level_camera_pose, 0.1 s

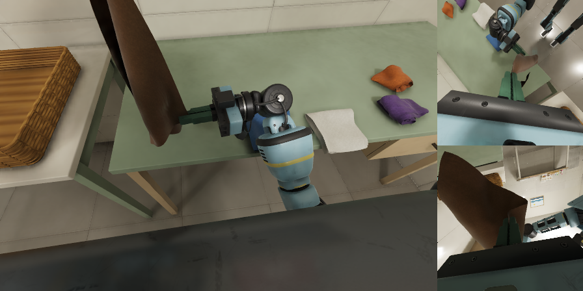R -78 311 267, -98 4 -20, 20 2 -98, 2. L -142 38 295, 41 91 6, -71 35 -61, 2. Base. Head -8 58. Camera 1281, 0 85 53, 100 0 0
R481578317402504480520502402002 L464510324541591506429535439002 B500500500 E500500

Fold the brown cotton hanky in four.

R481578317402504480520502402000 L464510324541591506429535439000
